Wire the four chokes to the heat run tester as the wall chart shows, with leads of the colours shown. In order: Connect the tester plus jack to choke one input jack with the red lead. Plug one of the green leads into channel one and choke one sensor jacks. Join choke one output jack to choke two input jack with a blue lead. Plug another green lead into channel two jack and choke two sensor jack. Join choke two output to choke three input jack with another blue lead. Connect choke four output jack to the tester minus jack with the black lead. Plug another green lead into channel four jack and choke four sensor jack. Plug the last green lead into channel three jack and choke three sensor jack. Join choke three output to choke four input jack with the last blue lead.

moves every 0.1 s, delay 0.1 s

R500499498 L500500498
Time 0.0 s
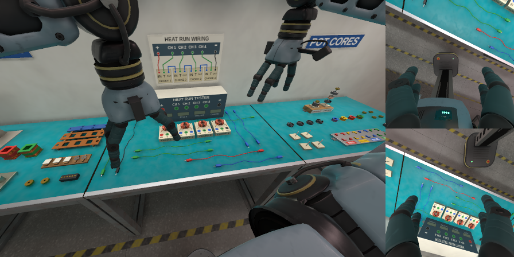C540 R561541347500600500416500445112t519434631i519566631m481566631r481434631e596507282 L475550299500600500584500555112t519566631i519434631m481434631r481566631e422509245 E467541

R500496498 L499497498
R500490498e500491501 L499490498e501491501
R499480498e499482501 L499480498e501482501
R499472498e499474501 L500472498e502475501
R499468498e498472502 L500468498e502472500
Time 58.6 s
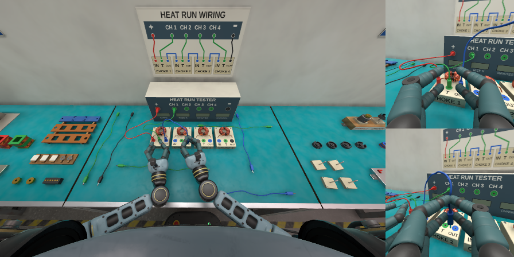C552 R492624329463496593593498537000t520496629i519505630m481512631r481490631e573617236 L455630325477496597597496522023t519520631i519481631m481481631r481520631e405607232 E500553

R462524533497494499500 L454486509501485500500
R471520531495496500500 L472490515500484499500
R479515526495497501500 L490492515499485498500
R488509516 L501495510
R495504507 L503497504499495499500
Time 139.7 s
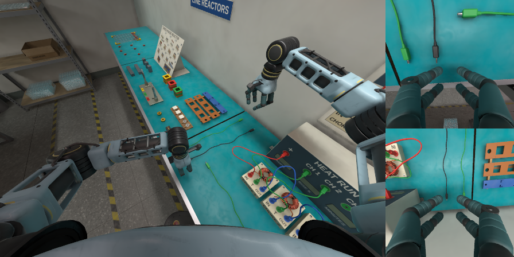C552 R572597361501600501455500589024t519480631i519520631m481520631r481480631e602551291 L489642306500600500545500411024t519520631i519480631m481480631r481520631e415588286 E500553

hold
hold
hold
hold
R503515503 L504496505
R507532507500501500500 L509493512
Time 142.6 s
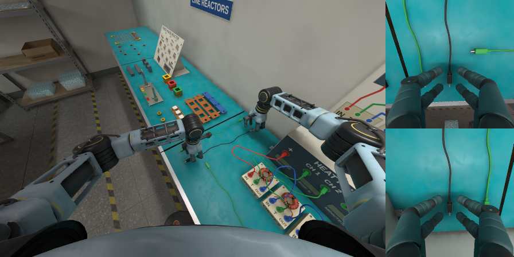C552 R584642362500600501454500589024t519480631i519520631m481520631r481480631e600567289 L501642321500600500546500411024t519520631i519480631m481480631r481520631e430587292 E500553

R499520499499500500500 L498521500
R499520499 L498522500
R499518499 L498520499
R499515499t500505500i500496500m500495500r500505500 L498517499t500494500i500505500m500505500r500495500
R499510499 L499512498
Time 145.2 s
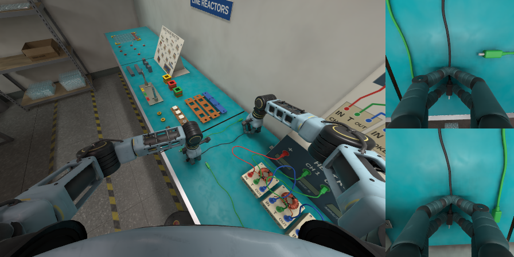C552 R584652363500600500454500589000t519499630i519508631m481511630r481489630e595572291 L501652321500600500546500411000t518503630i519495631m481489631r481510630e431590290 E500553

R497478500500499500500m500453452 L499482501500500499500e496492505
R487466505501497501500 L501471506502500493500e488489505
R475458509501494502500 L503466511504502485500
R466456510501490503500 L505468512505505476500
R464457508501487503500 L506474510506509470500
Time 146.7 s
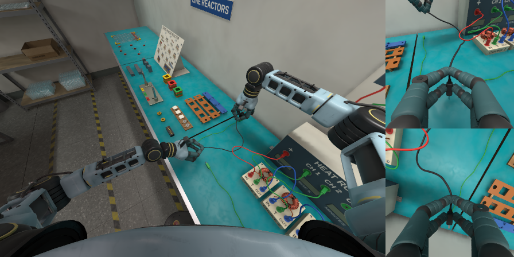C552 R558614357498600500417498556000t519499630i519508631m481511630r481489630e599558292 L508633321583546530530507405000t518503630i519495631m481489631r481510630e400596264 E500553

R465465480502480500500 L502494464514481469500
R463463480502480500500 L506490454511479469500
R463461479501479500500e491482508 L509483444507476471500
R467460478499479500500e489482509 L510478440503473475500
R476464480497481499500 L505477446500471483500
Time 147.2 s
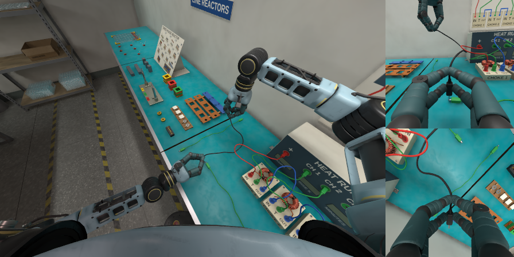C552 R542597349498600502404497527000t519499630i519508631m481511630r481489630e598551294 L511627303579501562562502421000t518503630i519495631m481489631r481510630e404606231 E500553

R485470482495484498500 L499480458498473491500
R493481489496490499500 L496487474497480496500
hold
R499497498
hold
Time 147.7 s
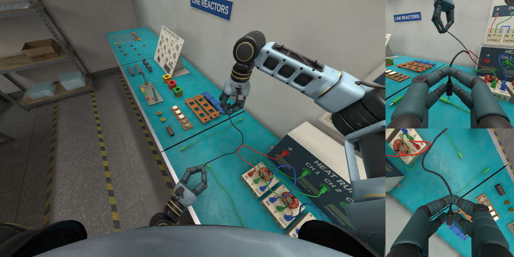C552 R538590345499600498401499513000t519499630i519508631m481511630r481489630e595548296 L510622293561497579579494439000t518503630i519495631m481489631r481510630e414606209 E500553

L499500499500500500500
hold
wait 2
R500500499
hold
R500500499
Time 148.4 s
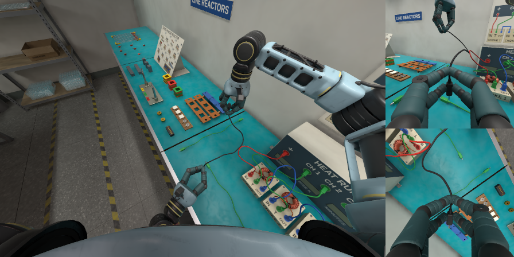C552 R538590344499600497401499513000t519499630i519508631m481511630r481489630e595548296 L510622293560497580579494440000t518503630i519495631m481489631r481510630e415606208 E500553

L500499499
hold
hold
hold
B499499497
B496496490
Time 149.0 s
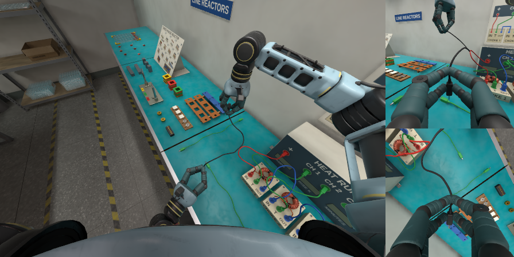C552 R538590344499600497401499513000t519499630i519508631m481511630r481489630e595548296 L510622293560497580579494440000t518503630i519495631m481489631r481510630e415606208 E500553

B492493480
B488489468
R503499497500500500500 B484485458
B480482449
B477479441
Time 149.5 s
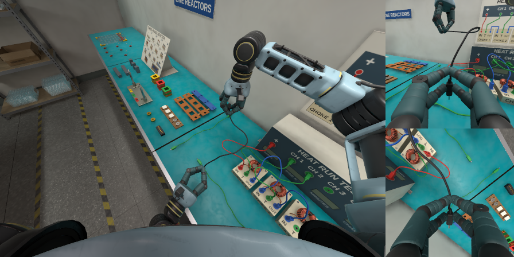C552 R539590344499600497401500513000t519499630i519508631m481511630r481489630e596548295 L510622292560497580579494439000t518503630i519495631m481489631r481510630e415606207 E500553

B474477434
B472476429
B470475424
B469474422
B469473421
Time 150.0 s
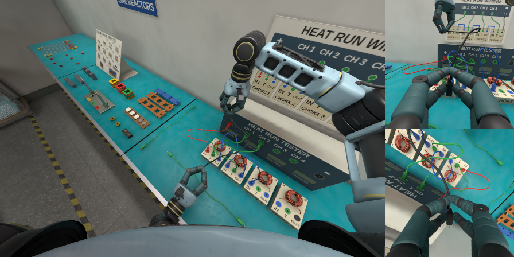C552 R539590344499600497401500513000t519499630i519508631m481511630r481489630e595548295 L510622293560497580579494440000t518503630i519495631m481489631r481510630e414606207 E500553

B470473422
B470474425
B472476429
B474478434
B477480441
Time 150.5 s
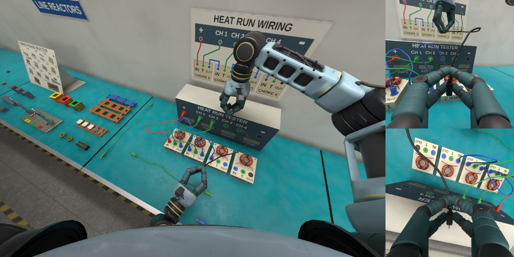C552 R538590344499600497401499513000t519499630i519508631m481511630r481489630e595548296 L510622293560497580579494440000t518503630i519495631m481489631r481510630e414606208 E500553

B480482449
B484486458
B488489468
B492492479
B496496490
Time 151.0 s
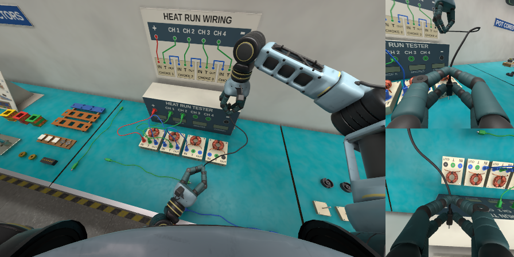C552 R538590345499600497401499513000t519499630i519508631m481511630r481489630e595548296 L510622293560497580580494440000t518503630i519495631m481489631r481510630e414606209 E500553

hold
hold
hold
hold
hold
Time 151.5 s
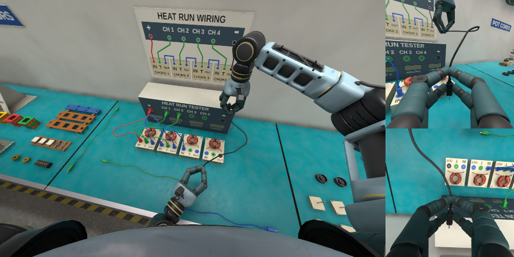C552 R539590344499600497401500513000t519499630i519508631m481511630r481489630e596548296 L510622293560497580579494440000t518503630i519495631m481489631r481510630e415606208 E500553

hold
hold
hold
R497514497501500501500 L509502505501500500500
R495530495502499502500 L519504512502500500500
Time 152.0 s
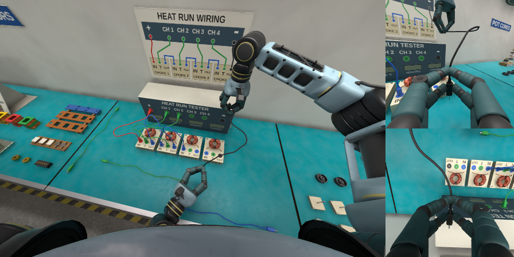C552 R539590344499600497401500513000t519499630i519508631m481511630r481489630e595548296 L510622293560497580579494440000t518503630i519495631m481489631r481510630e415606208 E500553

R493546490500499501500 L532507522504500500500
R493554486498499500500 L540509532505500501500
R493550485498499499500 L540516541505500501500
R495542489 L535521546502500502500
R499537502500500499500 L529521542499500501500
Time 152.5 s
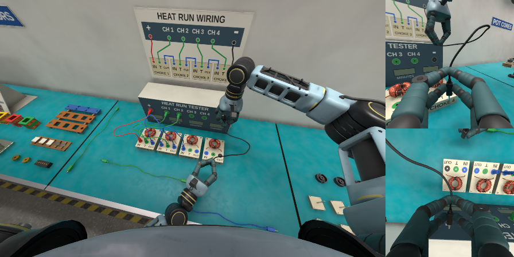C552 R536607341499600496401499511000t519499630i519508631m481511630r481489630e596556295 L522625303560493580580498440000t518503630i519495631m481489631r481510630e427614217 E500553

R502537514501501499500 L524518535497500500500
R503534518e491511503 L521514526495500499500
R503529515e492508503 L517510520
R502518508 L511506512496500500500
R501509503 L505502506498500500500
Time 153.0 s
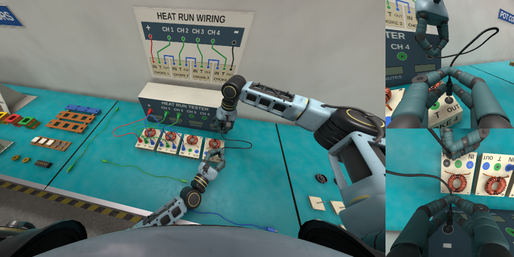C552 R537623345500600496401500512000t519499630i519508631m481511630r481489630e593562296 L533633318560495580580496440000t518503630i519495631m481489631r481510630e441618230 E500553

hold
R499500499501500500500
hold
L500500499
hold
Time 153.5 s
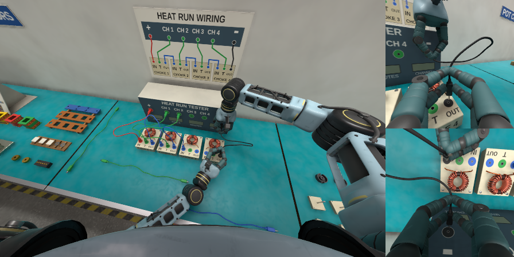C552 R537624346500600497401500512000t519500630i519508631m481511630r481489630e593562296 L534633319560496580580495440000t518503630i519495631m481489631r481510630e441618230 E500553

R500499499
hold
R500499500 L499500499
R500499501499500500500 L499502500
R501499503 L500504501501500501500
R501499504t499535468 L500506501
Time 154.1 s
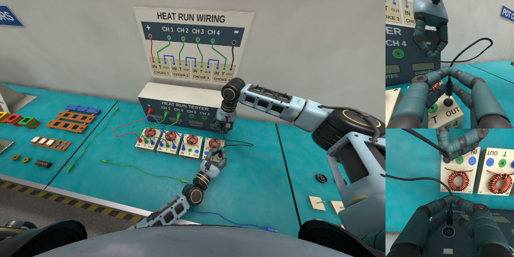C552 R537624346500600496401500512000t519500630i519508631m481511630r481489630e593562296 L534634319560496580580495440000t518503630i519495631m481489631r481510630e441618230 E500553

R501499505 L500507501
R501499506 L499507500
R501499506 L499507499
R501500506500500500500 L499507499
R501500506 L499506499
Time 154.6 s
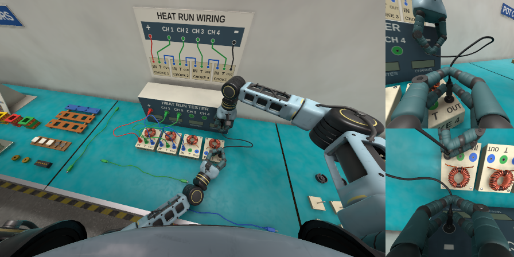C552 R538624349499600496401500512000t519500630i519508631m481511630r481489630e592562296 L534636320560496580580496440000t518503630i519495631m481489631r481510630e441618233 E500553

R501500507 L499508499500501501500
R502500508 L499509500
R502500509 L500511500
R502500509 L500510500
R502500510 L500512500
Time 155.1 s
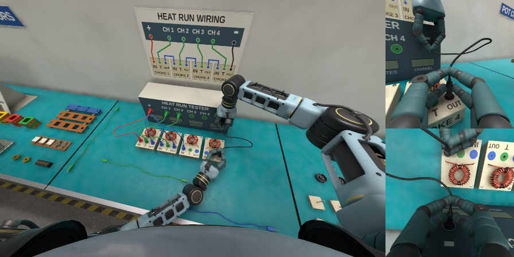C552 R538624352499600495401500512000t519500630i519508631m481511630r481489630e590562298 L534638321560495580580497440000t518503630i519495631m481489631r481510630e441618236 E500553

R502501510
L500511501
L500510501498500501500
hold
hold
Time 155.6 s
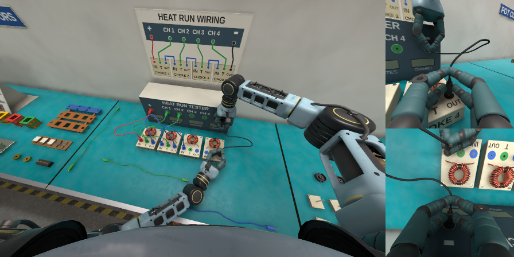C552 R539624353500600495401500512000t519500630i519508631m481511630r481489630e589562300 L535639321560494580580497440000t518503630i519495631m481489631r481510630e441618238 E500553

hold
R502500506 L500507501
hold
R502500508 L500509501
R502500510 L500511501
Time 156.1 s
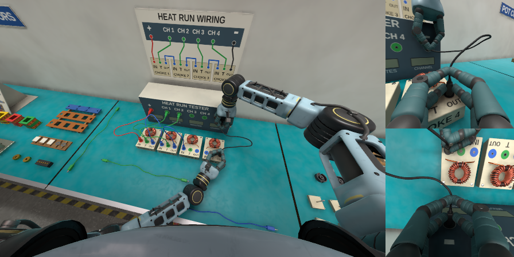C552 R539625353500600495401500512000t519500630i519508631m481511630r481489630e589562300 L535640321560495580580497440000t518503630i519495631m481489631r481510630e441618238 E500553

R503500511 L500512501
R503500512 L500513501
hold
hold
Ri500451446
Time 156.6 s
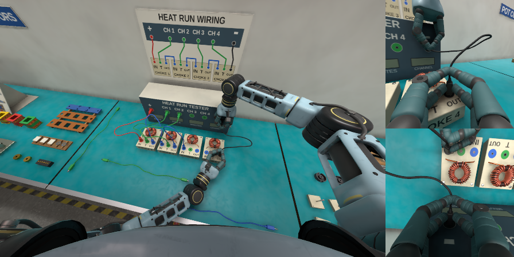C552 R539625354500600495401500511000t519500630i519508631m481511630r481489630e589563301 L535640322560494580580497440000t518503630i519495631m481489631r481510630e442618240 E500553

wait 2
R501499506t500533472i500453451m500454457r500545457 L499506500t500466472i500546451m500547455r500454455
R500498501t500516487i500468475m500468478r500531479 L499501498t500481486i500531475m500533477r500467477
R500498500t500492499i500497496m500495497r500504497 L499500498t500504498i500502496m500507496r500494496
Rt500481501i500512500m500508501r500491501 Lt500515501i500488500m500494500r500507500
R500498500t500481502m500509501r500490501 Lt500515502m500493501r500508501
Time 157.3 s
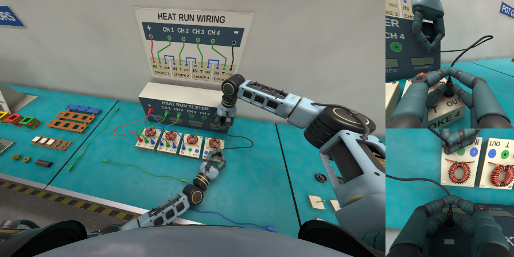C552 R538624352499600495401500512000t519494629i519507630m481513630r481488630e589562298 L534640320560496580580497440000t518506629i519494630m481487631r481512631e441618235 E500553

R499496498t500488502m500509501r500490502 L498499496t500513502i500489502m500493501r500508501
R499488496m500505500r500495500 L493496490t500504501m500496501r500504501
R498479495m500501500r500499500 L488495481m500499500r500501500
R495470490500504500500t500501500r500501500 L483492471499499503500t500498500m500501500
R491465483501509500500e507485499 L478489465498498507500
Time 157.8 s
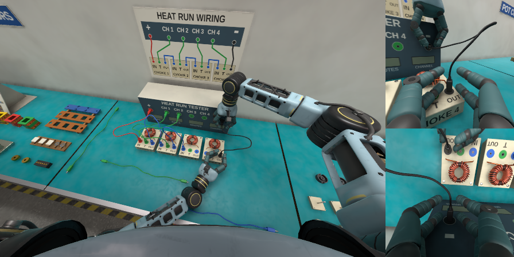C552 R538621352499600496401500512024t519479631i519519631m481521631r481479631e590561297 L532639317560496580580497440021t518520631i519482631m481481631r481519631e439618232 E500553

R484466470501517499500 L465487466497498513500
R477471458502524498500 L451488473495501518500t500502500i500498500m500498500r500501500
R471482448501528498500 L435491485494507520500m500498500
R467491444501530498500 L424495496493514520500
R465502443501530498500 L419499503490520520500r500501500
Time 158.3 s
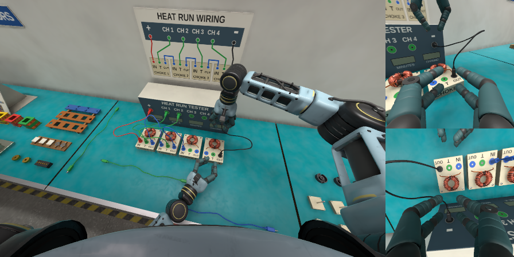C552 R530609337500600499408501540023t519480631i519520631m481520631r481480631e594557297 L514635305562515577577509437023t518520631i519481631m481480631r481519631e433609203 E500553

R463509444500530498500e490505505 L418502507486523521500
R464514447500529499500e484507507 L419503510484522524500
R465516451500528499500e482511507 L419503512483520527500e445497538
R468518456500526500500e480514507 L420502514484517529500
R469518462500525501500 L420501516485514531500
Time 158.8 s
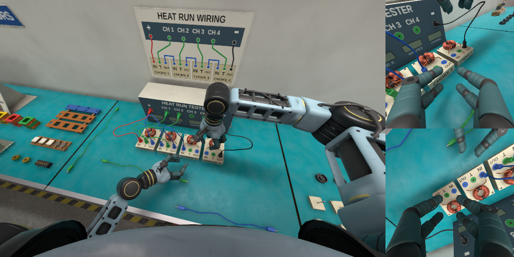C552 R518612318503600500429502571023t519480631i519520631m481520631r481480631e590559298 L485637307572546553552514416024t518520631i519480631m481480631r481520631e417606207 E500553

R470519468500524501500 L421499516488513531500
R471519472500523501500 L421496516490512531500
R471519476500523502500 L421493515491512531500
R471519478500524502500 L420491514492513530500
R470521480500524502500 L420491511493515529500
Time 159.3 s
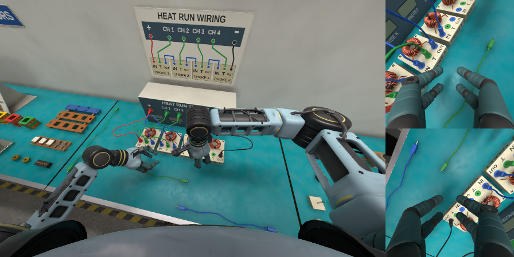C552 R505620304502600500458501591023t519480631i519520631m481520631r481480631e580565301 L452637312553580528527516405024t518520631i519480631m481480631r481520631e397599225 E500553

R470522482501525501500 L421492509493517528500
R470524484501526501500 L421494506493519527500
R471525486501527501500 L421497504493520526500
R473527486501528501500 L421502502493519525500
R476528487501527500500 L424507500493517524500
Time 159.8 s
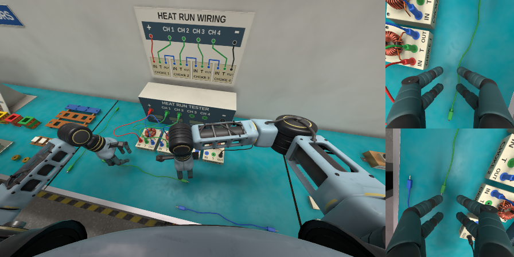C552 R492630297501600500493500600023t519480631i519520631m481520631r481480631e568573301 L419636315522597510496511401024t518520631i519480631m481480631r481520631e384585236 E500553

R482529489501522500500e480516494 L440514499494512519500
R489527492501515500500 L458518499496507514500
R496519495 L477515499
R500510498 L490508500
R501503499500501501500 L497502500500500502500
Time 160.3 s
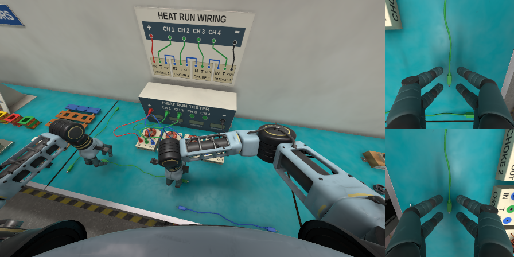C552 R485641294501600500522499598023t519480631i519520631m481520631r481480631e561580298 L396641314500600500478500402024t518520631i519480631m481480631r481520631e381578239 E500553

R501501499
hold
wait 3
R502499500 L502499499
L503499499
hold
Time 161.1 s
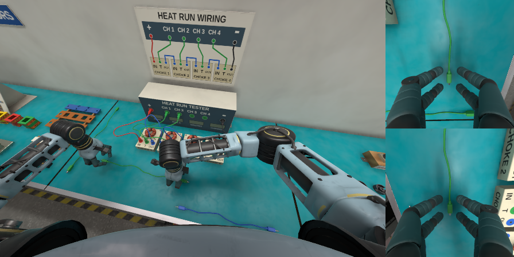C552 R485642294501600500523500597023t519480631i519520631m481520631r481480631e561580298 L395642315498600500478500402024t518520631i519480631m481480631r481520631e381578240 E500553

hold
hold
R501507499 L501507500
R502515499 L500514501500500499500
R502520499 L500520501
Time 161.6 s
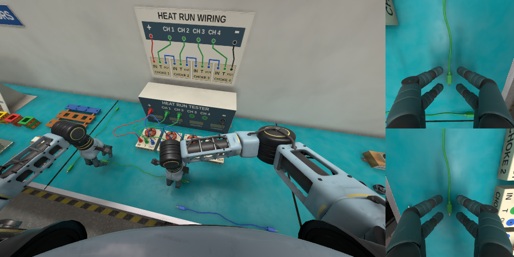C552 R485643294501600500523500597023t519480631i519520631m481520631r481480631e561581298 L395643315498600500478500402024t518520631i519480631m481480631r481520631e381579240 E500553

R502521499 L500520501500500498500
R501519498 L501519500
R501516498t500506500i500494500m500495500r500506500 L501515500t500494500i500506500m500506500r500495500
R501511499500499501500 L501510499
Rt500506500m500495500r500506500 L501505499t500494500m500506500r500495500
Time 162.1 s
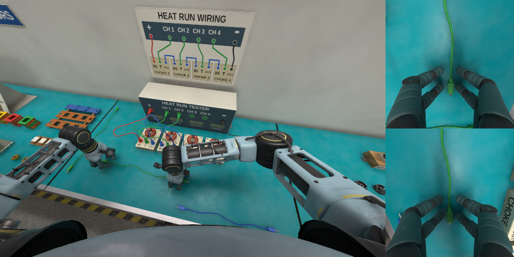C552 R486651293501600500523500597018t519483631i519517631m481518631r481482631e561584296 L395651315500600500478500403019t518518631i519483631m481482631r481518631e383583241 E500553

Rt500506500i500494500m500495500r500506500 Lt500494500i500506500m500506500r500495500
Rt500506500i500494500m500495500r500506500 Lt500494500i500506500m500506500r500495500
Rt500506500i500494500m500495500r500506500 L501501499t500494500i500506500m500506500r500494500
Rt500506500i500494500m500500499r500501500 Lt500494500i500506500m500501500r500499500
Ri500494500m500500499r500500499 Lt500494500i500506500m500501499
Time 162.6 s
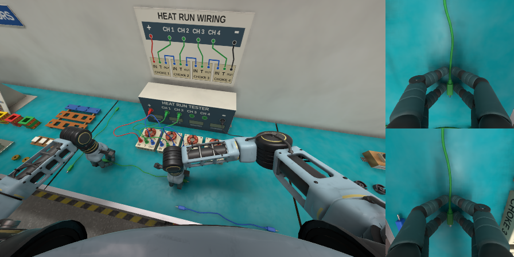C552 R485652294500600500522500598001t519492631i519509631m481514632r481487632e561584296 L395652316500600500478500403002t518509632i519491631m481487632r481514632e383583241 E500553

Rt500516491i500477487m500474487r500526486 Lt500494500i500506500
Rt500529479i500459466m500456468r500544466 Lt500493499i500507499m500501499
Rt500537467i500452445m500449449r500551447 Lt500496498i500505498m500503499r500496499
Lt500480489i500528484m500526487r500473487
Rt499534471i500454448 Lt500467476i500544462m500544467r500456466
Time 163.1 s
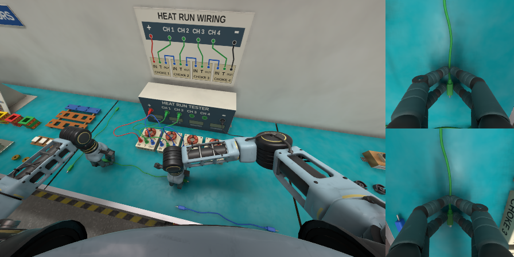C552 R485652294500600500522500598000t519497629i519506631m481512631r481490631e561584296 L395651316500600500478500403000t518507633i519492633m481487631r481513632e383583241 E500553

Rt499533472 Lt500460465i500551442m500550448r500449447
hold
Lr500450448
Lt501464469i500549444
R501500499
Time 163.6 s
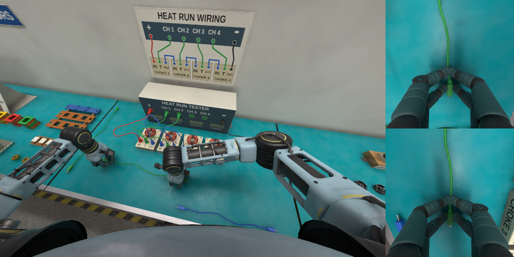C552 R485652294500600500522500598000t519497629i519506631m481511631r481490631e561584296 L395652316500600500478500403000t518503630i519494632m481490631r481511631e383583241 E500553

R501498499 L501499498
R501488499 L501490498
R499477500 L505479498501500500500
R496469503500495502500 L520470498503497496500
R492466506500490503500e497482509 L539469496507494491500
R492467508500484503500 L558475496511491485500e504507482
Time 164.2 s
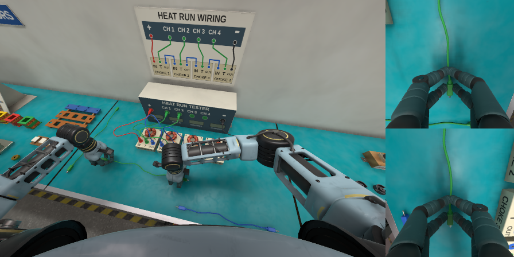C552 R485646294500600500521500598000t519497629i519506631m481511631r481490631e562583297 L397647315501600502478502402000t518503630i519494632m481490631r481511631e382581240 E500553

R495469508500481502500 L569482498515490481500e510517475
R501472508501479501500 L572487500519489476500e517526468
R508475507501478499500 L570490501522488474500
R516478507500478497500 L565492501525488472500
R523479507500478496500 L559494501526488472500
